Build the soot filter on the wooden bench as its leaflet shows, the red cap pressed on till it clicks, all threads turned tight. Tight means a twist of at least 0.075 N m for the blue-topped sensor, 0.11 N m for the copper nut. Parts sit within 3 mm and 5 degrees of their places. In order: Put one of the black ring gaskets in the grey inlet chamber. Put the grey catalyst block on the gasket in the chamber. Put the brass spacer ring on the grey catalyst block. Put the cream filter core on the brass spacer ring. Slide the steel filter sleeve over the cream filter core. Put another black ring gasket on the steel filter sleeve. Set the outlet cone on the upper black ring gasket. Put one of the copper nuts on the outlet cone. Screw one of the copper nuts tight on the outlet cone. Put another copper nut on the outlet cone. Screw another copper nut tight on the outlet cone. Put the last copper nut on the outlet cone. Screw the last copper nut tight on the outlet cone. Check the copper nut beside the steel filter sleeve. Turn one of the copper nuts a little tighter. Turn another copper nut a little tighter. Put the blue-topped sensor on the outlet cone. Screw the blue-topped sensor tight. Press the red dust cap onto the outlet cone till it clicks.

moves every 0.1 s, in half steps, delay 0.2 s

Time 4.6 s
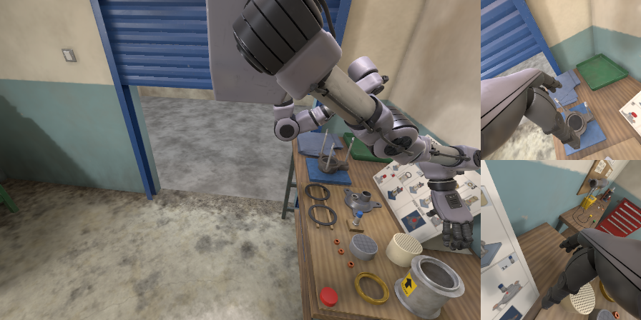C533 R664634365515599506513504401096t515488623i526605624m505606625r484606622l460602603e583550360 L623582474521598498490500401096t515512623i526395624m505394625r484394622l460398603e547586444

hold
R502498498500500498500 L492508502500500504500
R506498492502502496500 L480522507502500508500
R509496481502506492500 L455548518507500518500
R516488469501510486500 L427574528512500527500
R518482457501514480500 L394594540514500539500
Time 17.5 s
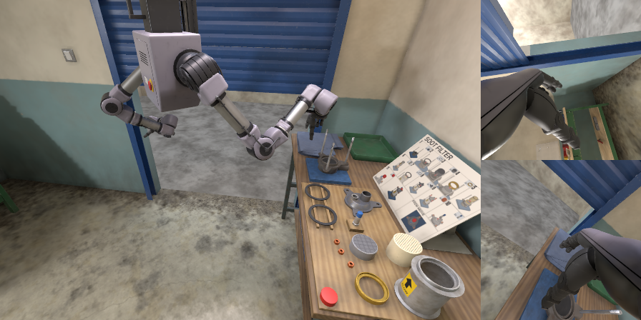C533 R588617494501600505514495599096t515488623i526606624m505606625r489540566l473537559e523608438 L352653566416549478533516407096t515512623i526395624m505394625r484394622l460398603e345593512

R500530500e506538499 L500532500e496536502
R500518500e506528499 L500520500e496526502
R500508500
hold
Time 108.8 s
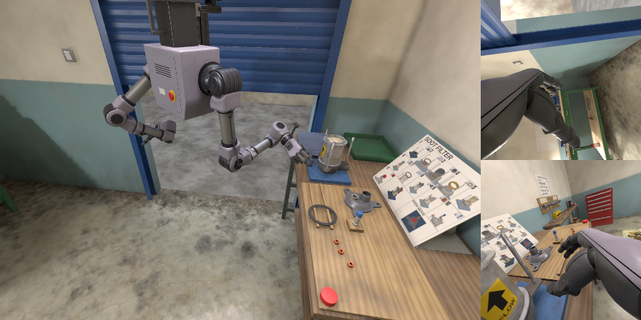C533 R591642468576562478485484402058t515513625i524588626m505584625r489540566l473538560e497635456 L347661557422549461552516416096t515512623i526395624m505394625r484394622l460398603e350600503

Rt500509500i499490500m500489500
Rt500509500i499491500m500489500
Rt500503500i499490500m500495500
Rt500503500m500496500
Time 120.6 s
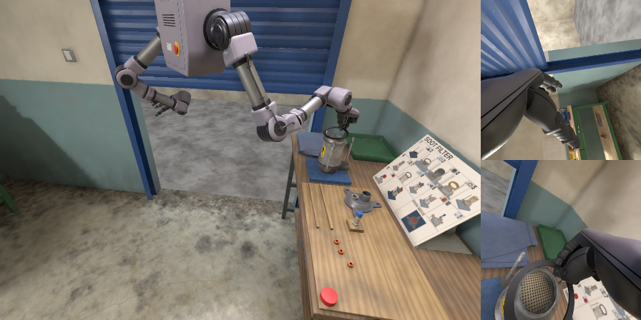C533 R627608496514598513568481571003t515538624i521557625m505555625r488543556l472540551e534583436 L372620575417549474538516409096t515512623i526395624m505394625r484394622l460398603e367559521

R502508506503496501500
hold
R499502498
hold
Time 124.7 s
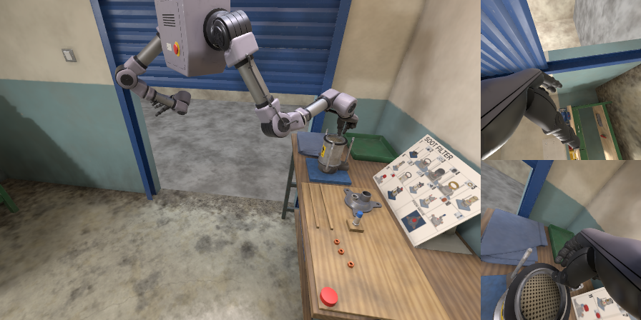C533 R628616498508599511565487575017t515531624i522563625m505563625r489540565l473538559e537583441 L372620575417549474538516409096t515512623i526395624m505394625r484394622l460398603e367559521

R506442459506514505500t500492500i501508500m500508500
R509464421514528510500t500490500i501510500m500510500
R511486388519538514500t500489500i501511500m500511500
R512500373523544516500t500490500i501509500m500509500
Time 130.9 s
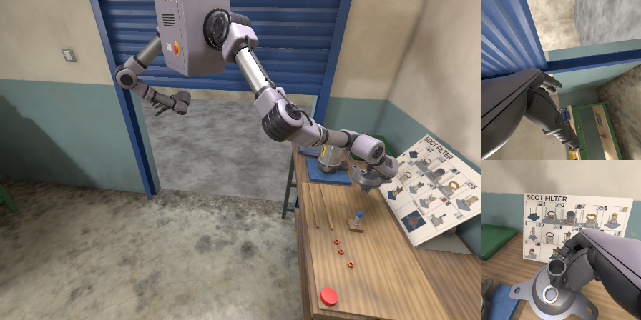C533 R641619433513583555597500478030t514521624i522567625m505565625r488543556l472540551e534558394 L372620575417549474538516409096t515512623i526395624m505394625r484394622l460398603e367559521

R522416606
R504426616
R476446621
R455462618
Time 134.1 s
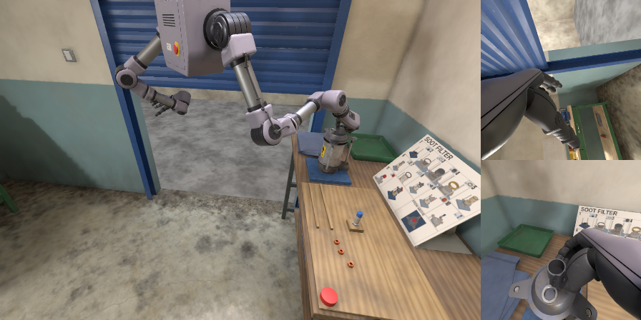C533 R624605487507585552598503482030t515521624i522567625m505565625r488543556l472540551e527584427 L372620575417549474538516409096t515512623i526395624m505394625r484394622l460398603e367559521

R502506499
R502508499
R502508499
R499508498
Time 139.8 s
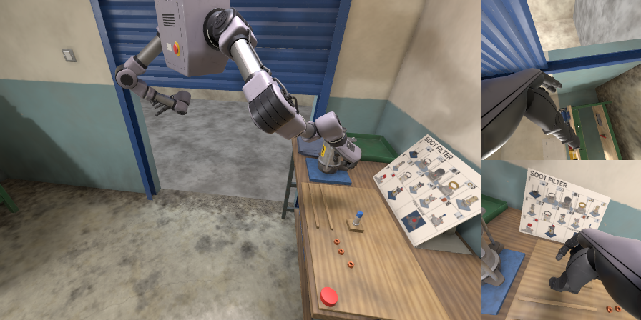C533 R607624428507596527593504464020t515521624i522569626m505543575r489540566l473538559e523541377 L372620575417549474538516409096t515512623i526395624m505394625r484394622l460398603e367559521

R465556386485512506500t500501500i500499500m500500499r500500501l500500501
R462556385485512506500t500504500
R462554385485512506500t500505499i500498499r500500501l500500501
R464554384483510504500t501518495i498483493m500500497r500500497l500500497
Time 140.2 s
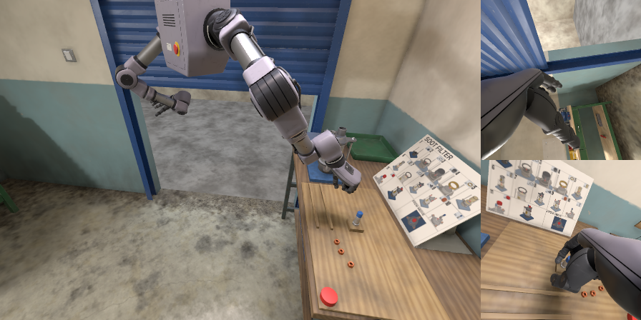C533 R599636404504599516590503456015t515524624i522565625m505543573r489540566l473538560e520536374 L372620575417549474538516409096t515512623i526395624m505394625r484394622l460398603e367559521

R465556386485510506500t500500501i500502501m500500501r500499500l500500499
R464556387485510506500i501509503r500500501
R468552396485510503500
R477552428489508502500l500500501
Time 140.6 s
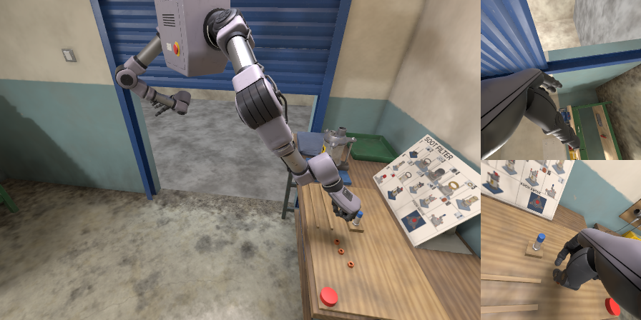C533 R592647380501600506586502450009t515529624i522563625m505543574r489540566l473538559e511543375 L372620575417549474538516409096t515512623i526395624m505394625r484394622l460398603e367559521

R488552465494504502500
R498534494
hold
hold
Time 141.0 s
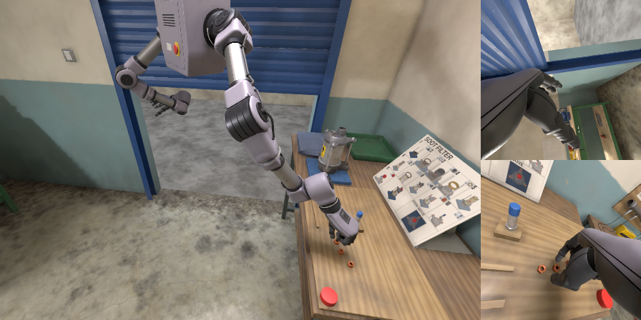C533 R589657370500600501585500447014t515526625i522567626m505543574r489540567l473538559e506554380 L372620575417549474538516409096t515512623i526395624m505394625r484394622l460398603e367559521

hold
R507510510500512500500
R512518518500520500500
R513524523500522500500
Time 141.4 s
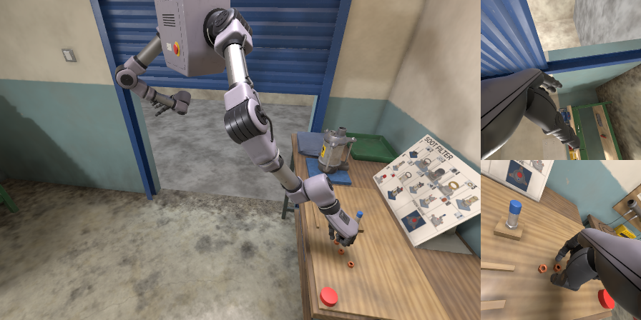C533 R590657370500600500583500444014t515526625i522567626m505543574r489540567l473538560e506556381 L372620575417549474538516409096t515512623i526395624m505394625r484394622l460398603e367559521

R510526515498518501500
R506526508
R503524505
R500514500
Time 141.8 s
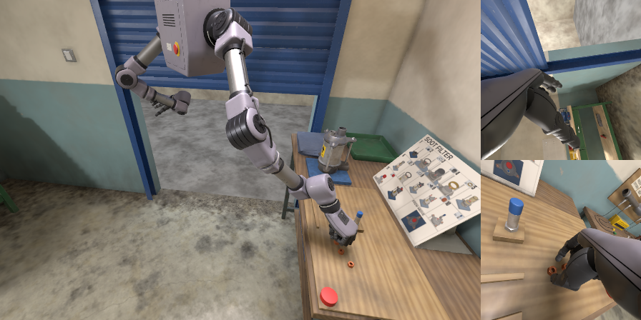C533 R592662374500600500576500435014t515526625i522567626m505543574r489540567l473538560e507565388 L372620575417549474538516409096t515512623i526395624m505394625r484394622l460398603e367559521

R500506500
hold
hold
Rt500504500i500498500
Rt500508500i500494500
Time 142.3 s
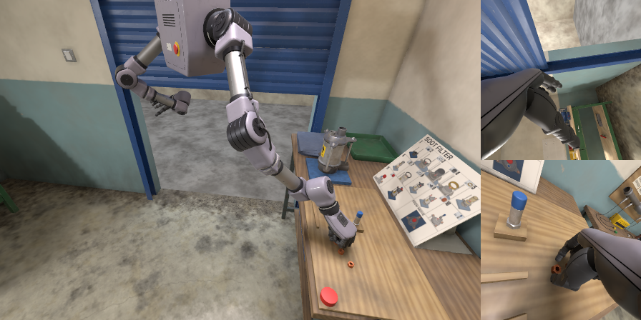C533 R592664374500600500576500435014t515526625i522567626m505543574r489540567l473538560e507567390 L372620575417549474538516409096t515512623i526395624m505394625r484394622l460398603e367559521

hold
Rt500507500i499494500
Rt500507499i499494500
Rt500503499i500497499
Rt501508497i500494497m500500499r500500499l500500499
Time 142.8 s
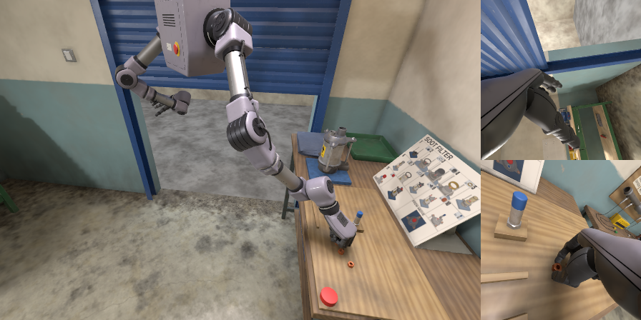C533 R592664374500600500576500435006t515531625i522561626m505543574r489540567l473538560e507567390 L372620575417549474538516409096t515512623i526395624m505394625r484394622l460398603e367559521

Rt502513496i499489495m500500497r500500497l500500497
Rt502516495i499485495
Rm500500497r500500497
Ri499486495m500500497r500500497l500500498
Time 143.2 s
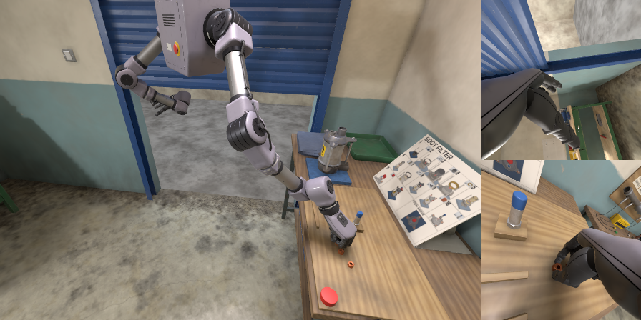C533 R592664374500600500576500435003t515533624i522560625m505543573r489540565l473538558e507567390 L372620575417549474538516409096t515512623i526395624m505394625r484394622l460398603e367559521

Rm500500497r500500497l500500498
Rt504515495m500500497r500500497l500500498
R500494500m500500497r500500497l500500498
R499468503
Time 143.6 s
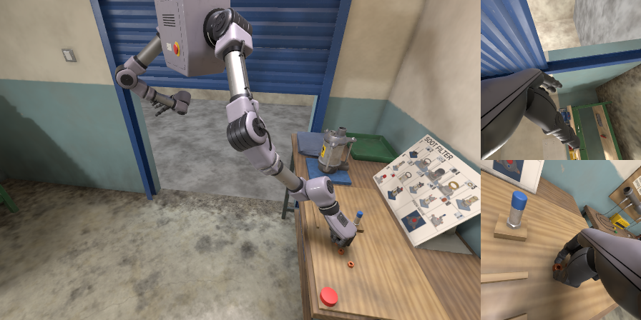C533 R592664374500600500576500435002t513534624i521559626m505543569r489540561l473538555e507567390 L372620575417549474538516409096t515512623i526395624m505394625r484394622l460398603e367559521

R500440510m500500497r500501497l500501498
R499424544500498500500
R496422585500494500500
R495424613500492500500t504514496m500501498r500501499l500501499
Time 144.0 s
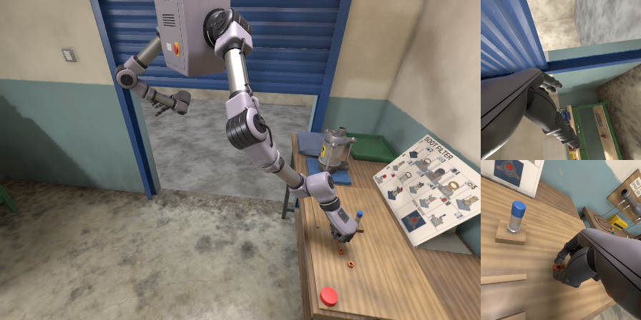C533 R592656376500600499576500435002t514534624i522560626m505544565r488541557l473538553e507557382 L372620575417549474538516409096t515512623i526395624m505394625r484394622l460398603e367559521

R494426615501492502500
R495426617501492502500
R495428617501492502500
R495428620501492502500
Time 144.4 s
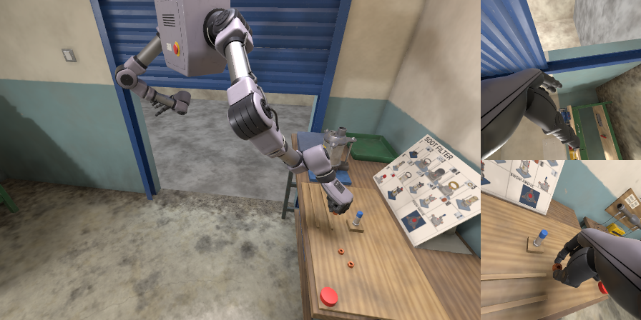C533 R591640398500600499579499439003t514534624i522559626m505544563r488542556l472539552e511548377 L372620575417549474538516409096t515512623i526395624m505394625r484394622l460398603e367559521

R495428617501492502500
R498428618500492500500
R502432620500492500500
R510438621500490500500
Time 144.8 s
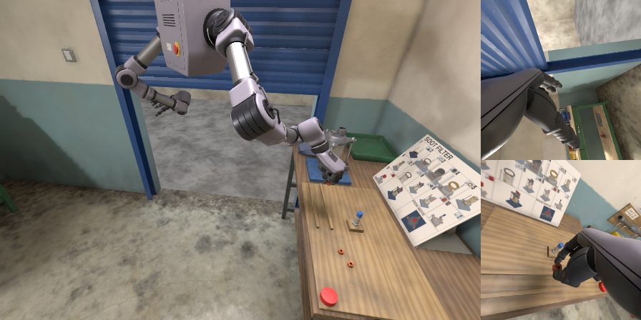C533 R589627418500600500582500443003t514534624i522559626m505545563r488542556l472539552e511553380 L372620575417549474538516409096t515512623i526395624m505394625r484394622l460398603e367559521

R520442625500490500500
R531448629501490502500t505514495i499485494r500501500l500501499
R539456628501492502500
R545460626500492500500
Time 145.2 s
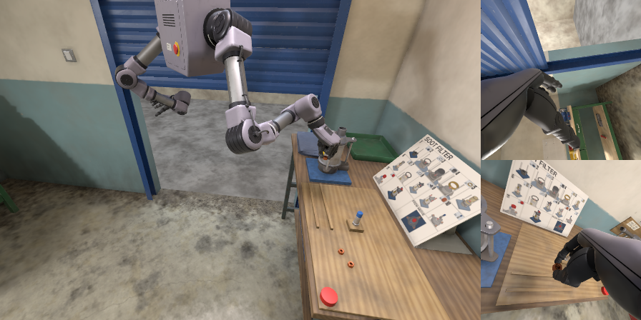C533 R591614443501600500585499448003t514534624i522559626m505545563r488542556l472539552e506579404 L372620575417549474537516409096t515512623i526395624m505394625r484394622l460398603e367559521

R549464624499492498500
R553466626500490500500
R553466626500490500500t502515495
R553466624500490500500
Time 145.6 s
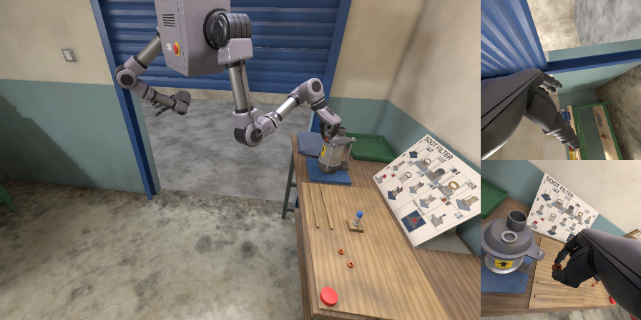C533 R601605472500600500589500454003t516533624i522559626m505545563r488543556l472540551e515592454 L372620575417549474537516409096t515512623i526395624m505394625r484394622l460398603e367559521

R550472619501492497500
R542494600501494497500
R530522576500494500500
R517548542
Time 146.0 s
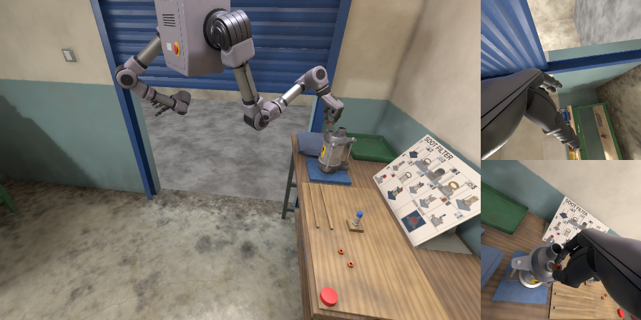C533 R610599494500600500591500459003t515533624i522559625m505545563r488543556l472540551e521587474 L372620575417549474537516409096t515512623i526395624m505394625r484394622l460398603e367559521

R507556514
R500542500
hold
R499504498502500499500
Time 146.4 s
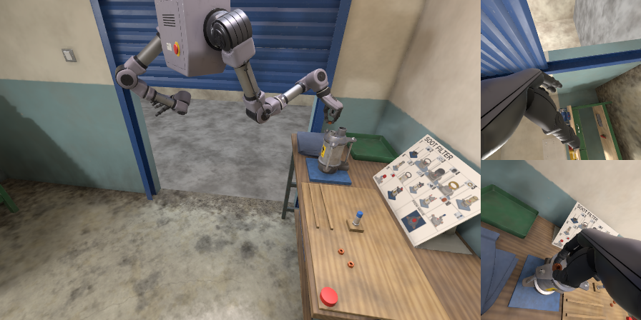C533 R615607505499600499592500461003t515533624i522559625m505545563r488543556l472540551e522584481 L372620575417549474538516409096t515512623i526395624m505394625r484394622l460398603e367559521

hold
R500502500
R502508511
R505516521
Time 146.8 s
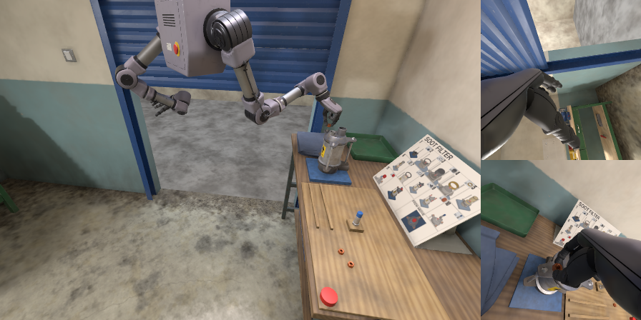C533 R614608505500600500592500462003t515533624i522559625m505545563r488543556l472540551e522585480 L372620575417549474538516409096t515512623i526395624m505394625r484394622l460398603e367559521

R502520518
R500520507
R500514500
hold
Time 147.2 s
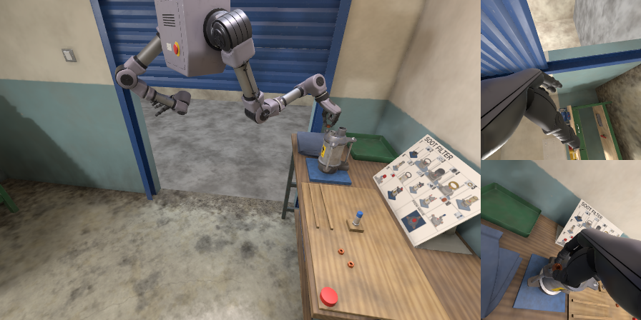C533 R615611508500600500592500461003t514533624i522559625m505545563r488543556l472540551e521584482 L372620575417549474538516409096t515512623i526395624m505394625r484394622l460398603e367559521

hold
hold
hold
hold
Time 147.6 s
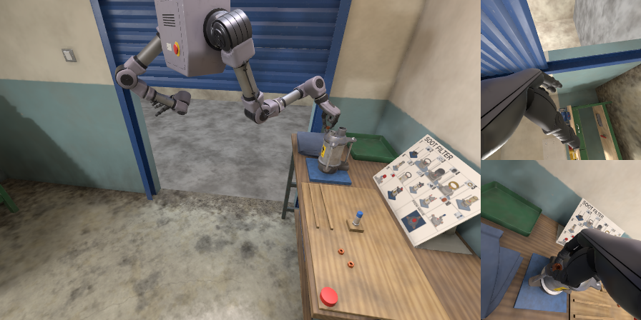C533 R615613508500600500592500461003t514533624i522559625m505545563r488543556l472540551e521584482 L372620575417549474538516409096t515512623i526395624m505394625r484394622l460398603e367559521

R500504500
R500506500499500498500
R500506500
R500504500
R500504500
R500506500
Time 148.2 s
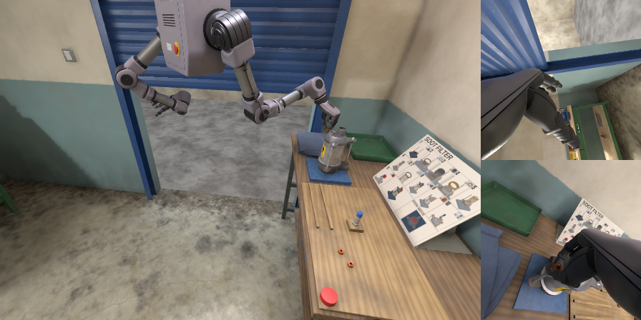C533 R615614508501600500592499461003t515533624i522559625m505545563r488543556l472540551e521584482 L372620575417549474538516409096t515512623i526395624m505394625r484394622l460398603e367559521

R500506500
R500506500
R500500500t504515496
hold
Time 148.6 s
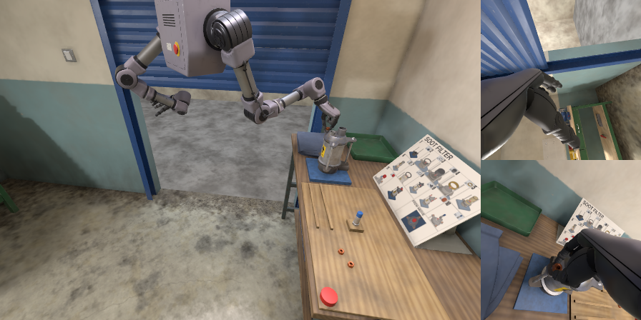C533 R615614508501600500592499461003t514533624i521558625m505545563r488543556l472540551e521585481 L372620575417549474538516409096t515512623i526395624m505394625r484394622l460398603e367559521

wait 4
Rt502509498i499491497
R499500498t501502500i500499500
Rt500499500i500501500
hold
Rt500499500i500500499
Rt500499500i500501500
Rt500496500i500504500
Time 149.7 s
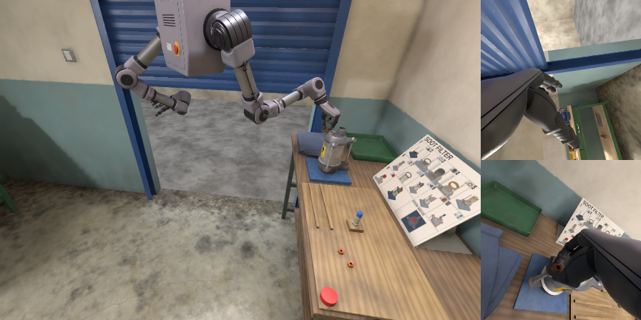C533 R615614508501600500592499462007t515531625i522561625m505545563r488543556l472540551e521585481 L372620575417549474538516409096t515512623i526395624m505394625r484394622l460398603e367559521

Rt500494499i500507500m500499505r500498504l500498503
Rm500498507r500497506l501497505
Rt500498500i500503500m500499507r500497507l501498506
Rm500500506r500499506l500499505
Rm500501504l500500504
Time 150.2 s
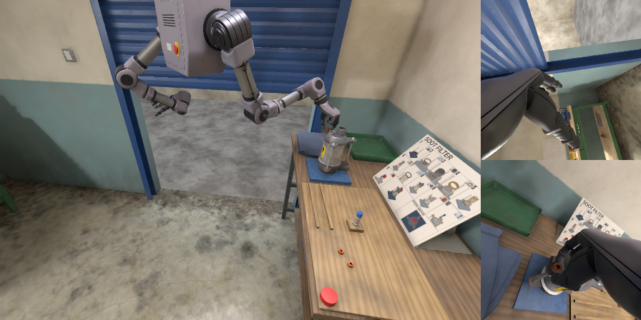C533 R615614508501600500592499461014t515526624i522567625m505543567r488541560l473538553e521585481 L372620575417549474538516409096t515512623i526395624m505394625r484394622l460398603e367559521

R497500507
R491502518501500502500m500500501
R481502515m500500501
R474502479
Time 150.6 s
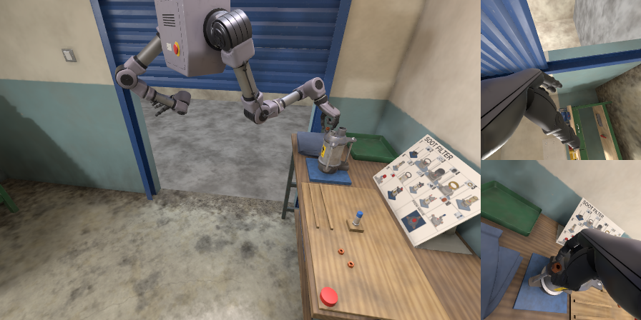C533 R615614509501600500592499461015t514526625i522567625m505544573r489540565l473537559e520584482 L372620575417549474538516409096t515512623i526395624m505394625r484394622l460398603e367559521

R485502450
R518504452i500495500
R549500490i500495500r500500501
R554496536i500499500
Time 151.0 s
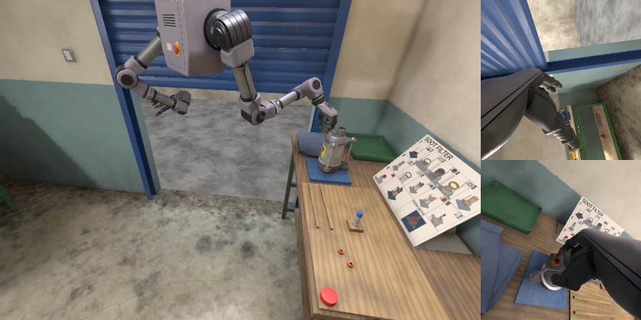C533 R612615504500600500592500462015t514526625i522569626m505544574r489540565l473538559e519586478 L372620575417549474538516409096t515512623i526395624m505394625r484394622l460398603e367559521

R525498553
R478500546t505504500
R453498516t508508499
R446502467t503503499
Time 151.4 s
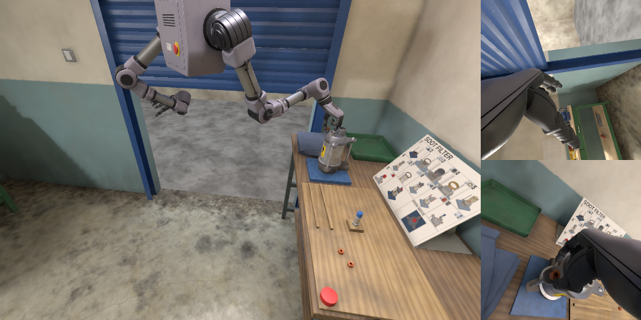C533 R618615510500600500592500462019t511521625i522567626m505544574r489540566l473538559e524583483 L372620575417549474538516409096t515512623i526395624m505394625r484394622l460398603e367559521

R474502445t500501500
R520504452t499499500
R550502488i499495499
R554498536i500499500
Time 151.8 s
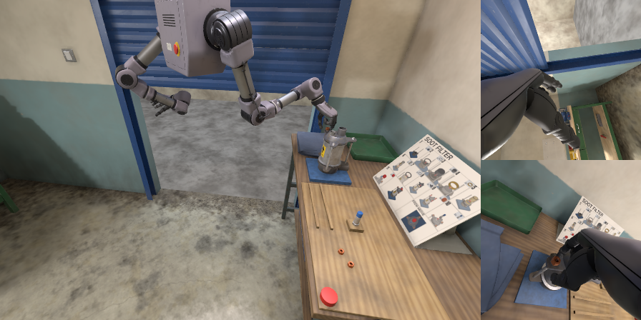C533 R612615504500600500592500462015t515526624i522569626m505544574r489540566l473538559e519586478 L372620575417549474538516409096t515512623i526395624m505394625r484394622l460398603e367559521

R524498556
R478498549
R453496516t508508500
R447502466t502503500
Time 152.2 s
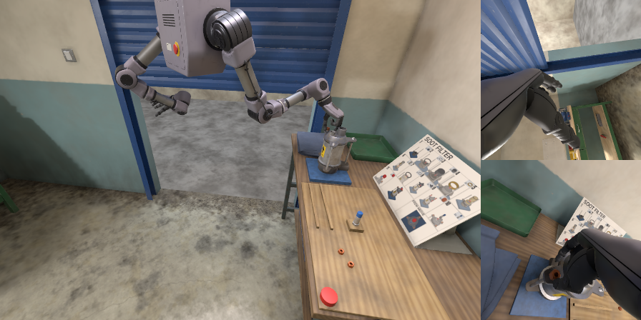C533 R618615510500600500592500462019t512521625i522567626m505544574r489540566l473538559e523583483 L372620575417549474538516409096t515512623i526395624m505394625r484394622l460398603e367559521

R476502444
R522504454
R550502488i499495499
R554498536i500499500
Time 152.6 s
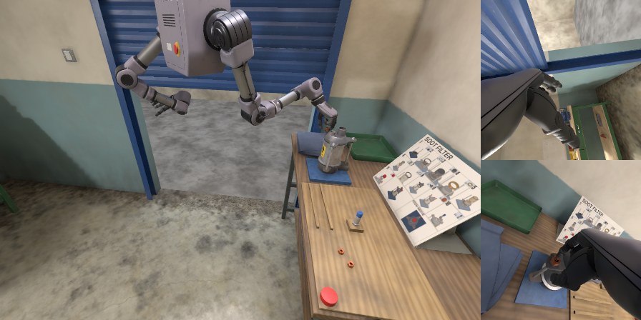C533 R611614506500600500592500462016t516526624i523571627m505544574r489540566l473538559e517586480 L372620575417549474538516409096t515512623i526395624m505394625r484394622l460398603e367559521

R526498555
R478498549
R453496516t508508500
R446502467t502503500
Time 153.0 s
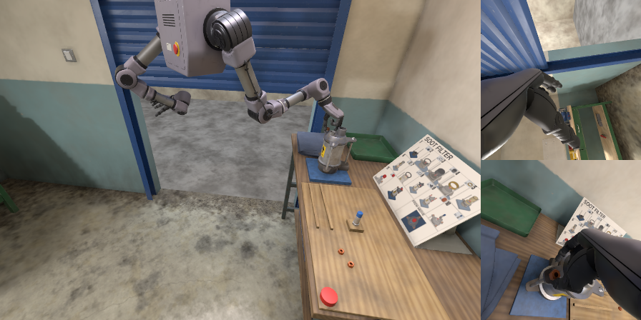C533 R619615508499600500592501462021t509519625i522567626m505544574r489540566l473538559e525583482 L372620575417549474538516409096t515512623i526395624m505394625r484394622l460398603e367559521

R476502444t500501500
R520504452
R548502489i499495499
R554498536t499499500i500499500
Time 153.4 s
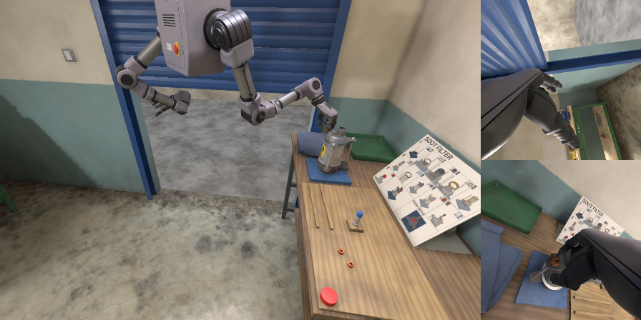C533 R611615506500600500592500462016t516526625i523571627m505544574r489540566l473538559e517586479 L372620575417549474538516409096t515512623i526395624m505394625r484394622l460398603e367559521

R526498555
R480498548t505503500i500501500
R453498516t508508499
R447502466t503504499
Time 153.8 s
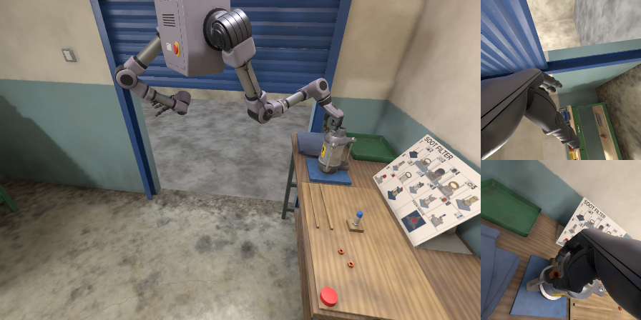C533 R619615510500600500592500462019t511521625i522567626m505544574r489540566l473538559e524583483 L372620575417549474538516409096t515512623i526395624m505394625r484394622l460398603e367559521

R474502445t500501500
R520502452t499499500
R549502490i500495499
R555498535i500499500
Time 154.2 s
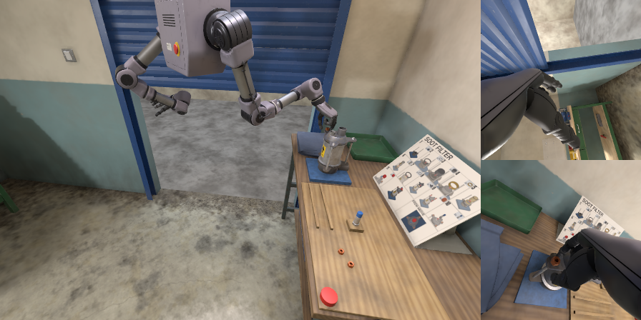C533 R611615504500600500592500462015t516526624i522569626m505544574r489540566l473538559e519587478 L372620575417549474538516409096t515512623i526395624m505394625r484394622l460398603e367559521

R526498555
R478498546t505504500
R453498516t507509500
R446502467t502504500
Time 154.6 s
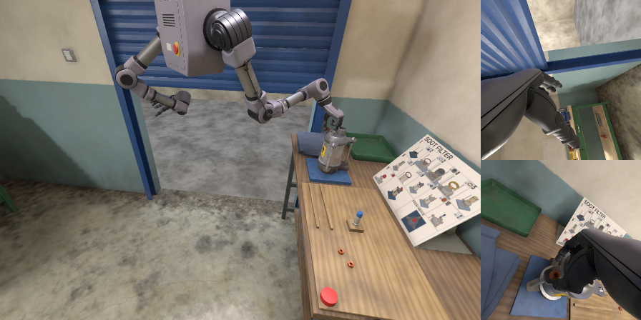C533 R619615508499600500592501462021t509519625i522567626m505544574r489540566l473538559e525583482 L372620575417549474538516409096t515512623i526395624m505394625r484394622l460398603e367559521

R474502445t500501500
R520502452t499499500
R550502488i499495499
R553496534i500499499
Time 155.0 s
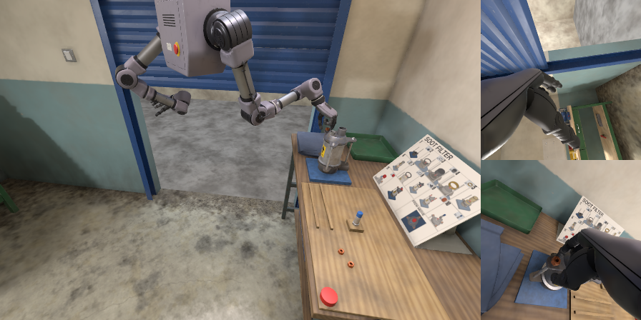C533 R612615504500600500592500462014t515527625i522569626m505544574r489540566l473538559e519586478 L372620575417549474538516409096t515512623i526395624m505394625r484394622l460398603e367559521

R523498555
R478498549t505503500
R454498517t508508499
R447502466t503503499
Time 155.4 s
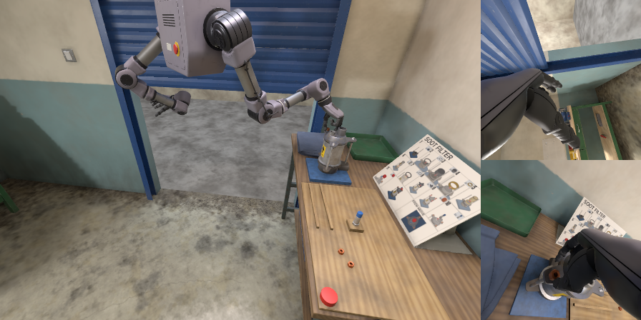C533 R619615508499600500592501462021t508519625i522567625m505544574r489540566l473538559e525583481 L372620575417549474538516409096t515512623i526395624m505394625r484394622l460398603e367559521

R473502443t500501500
R520502452t499499500
R549502490i499496500
R555498535
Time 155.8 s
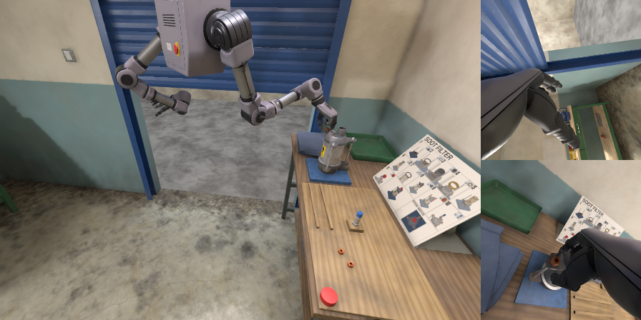C533 R611615504500600500592500462015t516526624i522569625m505544574r489540566l473538559e519587478 L372620575417549474538516409096t515512623i526395624m505394625r484394622l460398603e367559521

R526498555
R478498546
R453498516t508508500
R447504466t503504500
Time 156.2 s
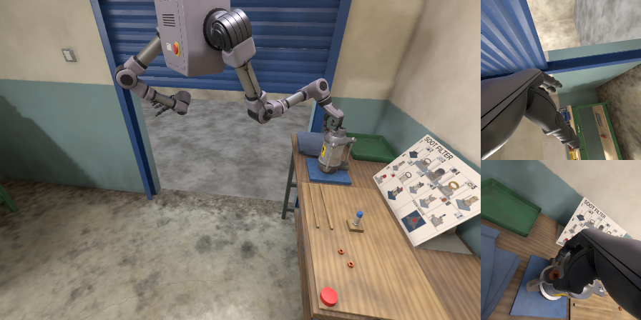C533 R619615508499600500592501462021t509519624i522567626m505544574r489540566l473538559e525583481 L372620575417549474538516409096t515512623i526395624m505394625r484394622l460398603e367559521

R475502447t500501500
R520502455
R549500490i500496499
R554498533
